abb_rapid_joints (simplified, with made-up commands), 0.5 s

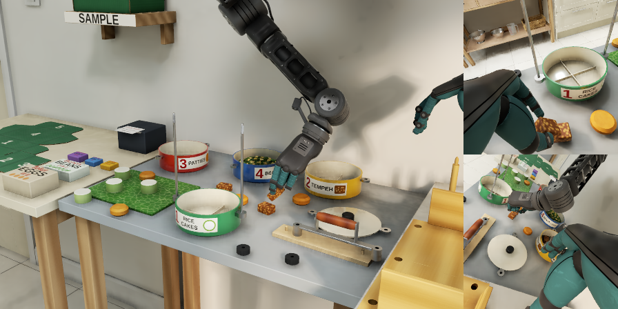R joints -3 76 -34 122 93 -48 -68, 299 -259 1002, 0 0 -100, -1 100 0, 96, tips 15 -12 123, 21 106 124, 4 106 125, -13 107 122. L joints 50 11 -118 84 86 -72 -81, 169 62 835, 1 39 -92, 97 20 9, 14, tips 15 -27 124, 15 -68 125, 6 -43 70, -10 -41 63. Torso joints 566. Base. Camera -697 -626 1294, 68 66 -33, 70 -72 0
T_ROB_R: MoveAbsJ [-3.5,76.2,-33.5,121.8,93.5,-47.8,-68.5], v10, fine, tool0;
T_ROB_R: g_MoveTo 96.0;
T_ROB_R: Set_thumb [15.0,-12.0,123.1];
T_ROB_R: Set_index [21.1,105.7,124.2];
T_ROB_R: Set_middle [4.0,106.3,125.3];
T_ROB_R: Set_ring [-12.5,106.7,121.6];
T_ROB_L: MoveAbsJ [50.3,10.7,-117.8,83.9,86.4,-72.0,-80.6], v10, fine, tool0;
T_ROB_L: g_MoveTo 13.8;
T_ROB_L: Set_thumb [15.1,-26.9,124.1];
T_ROB_L: Set_index [14.9,-68.1,125.5];
T_ROB_L: Set_middle [6.4,-43.2,70.3];
T_ROB_L: Set_ring [-9.8,-41.0,62.6];
Set_torso [565.8];
Set_base [0.0,0.0,0.0];

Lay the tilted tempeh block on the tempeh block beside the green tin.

T_ROB_R: MoveAbsJ [-3.5,76.2,-33.5,121.9,93.5,-47.8,-68.4], v10, fine, tool0;
T_ROB_R: Set_thumb [14.9,-12.0,123.1];
T_ROB_L: MoveAbsJ [46.6,6.9,-117.4,81.6,79.3,-79.2,-85.0], v40, fine, tool0;
T_ROB_L: g_MoveTo 11.9;
T_ROB_L: Set_thumb [15.2,-28.6,123.3];
T_ROB_L: Set_index [14.8,-66.6,125.3];
T_ROB_L: Set_middle [6.5,-43.1,72.0];
T_ROB_L: Set_ring [-9.8,-40.5,64.1];
Set_base [0.1,-0.1,0.0];
